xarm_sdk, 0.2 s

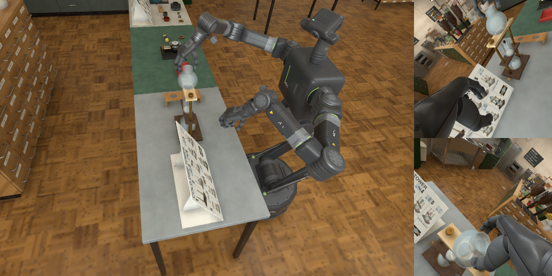R 591 -87 427, 0 1 -100, 94 34 0, 63, tips 15 8 125, 24 85 125, 7 86 126, -10 40 66, -21 39 59. L 420 220 335, 0 0 -100, -91 42 0, 40, tips 15 -19 124, 24 -74 126, 7 -74 125, -10 -40 66, -21 -39 60. Base. Camera 668 931 1101, -13 -64 -76, -99 13 6
right.set_servo_cartesian([591.0, -87.5, 426.5, 180.0, -0.3, 109.9])
right.set_gripper_position(556)
right.move_thumb(14.9, 7.7, 124.5)
right.move_index(24.2, 84.9, 125.5)
right.move_middle(6.8, 86.0, 125.7)
right.move_ring(-9.8, 40.2, 65.9)
right.move_little(-21.3, 38.7, 58.9)
left.set_servo_cartesian([420.4, 220.1, 335.3, -180.0, -0.1, -115.0])
left.set_gripper_position(358)
left.move_thumb(15.0, -18.8, 124.3)
left.move_index(23.6, -74.3, 125.9)
left.move_middle(6.5, -74.2, 124.9)
left.move_ring(-10.0, -40.3, 66.2)
left.move_little(-21.4, -38.6, 60.0)
base.move(0.0, 0.0, 0.0)

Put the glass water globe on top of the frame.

right.set_servo_cartesian([591.5, -87.1, 428.4, 180.0, -0.3, 109.9])
right.move_thumb(15.0, 7.0, 124.6)
right.move_index(24.2, 85.1, 125.5)
right.move_middle(6.7, 86.4, 125.0)
right.move_ring(-9.9, 40.3, 65.4)
right.move_little(-20.9, 38.9, 58.7)
left.set_servo_cartesian([420.5, 220.1, 335.3, -180.0, 0.0, -115.0])
left.set_gripper_position(359)
left.move_thumb(15.6, -19.1, 124.3)
left.move_middle(6.6, -74.1, 125.0)
left.move_ring(-10.1, -40.4, 66.3)
left.move_little(-21.2, -38.6, 60.1)
base.move(0.0, -0.1, 0.0)
